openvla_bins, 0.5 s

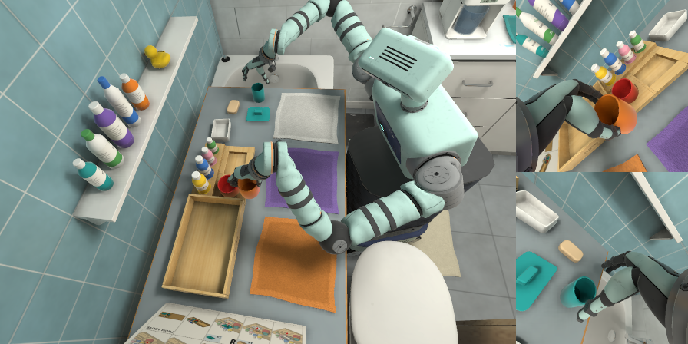R -8 -379 1124, 11 49 86, -94 -22 25, 81, tips 13 -10 104, 18 87 104, 3 88 105. L -31 34 840, 12 49 86, 98 7 -18, 57, tips 13 -7 104, 17 -77 107, 3 -75 105. Base. Camera 1693, -11 -49 -86

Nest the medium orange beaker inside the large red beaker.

128 128 128 128 128 128 255 128 128 128 128 128 128 128 128 128 79 106 153 128 128 128 132 128 128 128 128 128 128 128 128 128 128 128 128
